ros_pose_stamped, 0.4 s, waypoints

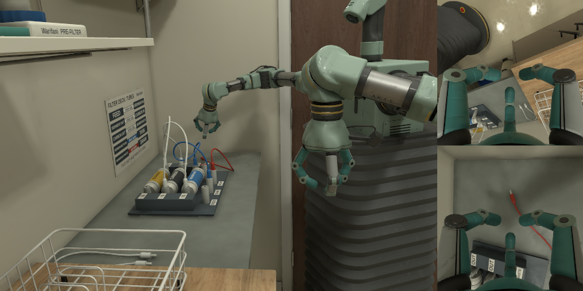R 430 -628 150, 8 -49 -87, -64 64 -42, 32, tips 0 -24 133, 20 12 133, -21 12 132. L 405 384 253, -1 -1 -100, 31 95 -1, 32, tips 0 24 133, 21 -13 132, -21 -13 133. Base. Camera 777 1004 552, -23 -93 -27, -96 26 -6
right_pose: {position: {x: 0.4302, y: -0.6280, z: 0.1501}, orientation: {x: 0.339, y: -0.905, z: 0.251, w: 0.047}}
right_gripper: {position: 0.0322}
right_thumb: {thumb_x: 0.0000, thumb_y: -0.0243, thumb_z: 0.1327}
right_index: {index_x: 0.0204, index_y: 0.0123, index_z: 0.1325}
right_middle: {middle_x: -0.0208, middle_y: 0.0124, middle_z: 0.1324}
left_pose: {position: {x: 0.4045, y: 0.3839, z: 0.2529}, orientation: {x: -0.158, y: -0.987, z: 0.004, w: 0.003}}
left_gripper: {position: 0.0323}
left_thumb: {thumb_x: 0.0000, thumb_y: 0.0241, thumb_z: 0.1326}
left_index: {index_x: 0.0207, index_y: -0.0125, index_z: 0.1324}
left_middle: {middle_x: -0.0207, middle_y: -0.0126, middle_z: 0.1328}
base: {forward: 0.0000, left: 0.0000, turn_left: 0.000}

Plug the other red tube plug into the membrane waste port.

right_pose: {position: {x: 0.4243, y: -0.7006, z: 0.0388}, orientation: {x: 0.088, y: -0.961, z: 0.261, w: -0.025}}
right_gripper: {position: 0.0324}
right_index: {index_x: 0.0207, index_y: 0.0124, index_z: 0.1327}
right_middle: {middle_x: -0.0201, middle_y: 0.0129, middle_z: 0.1322}
left_pose: {position: {x: 0.4044, y: 0.3837, z: 0.2530}, orientation: {x: -0.158, y: -0.987, z: 0.004, w: 0.003}}
left_thumb: {thumb_x: 0.0000, thumb_y: 0.0242, thumb_z: 0.1326}
left_index: {index_x: 0.0207, index_y: -0.0125, index_z: 0.1323}
left_middle: {middle_x: -0.0206, middle_y: -0.0122, middle_z: 0.1327}
base: {forward: 0.0001, left: -0.0001, turn_left: 0.000}
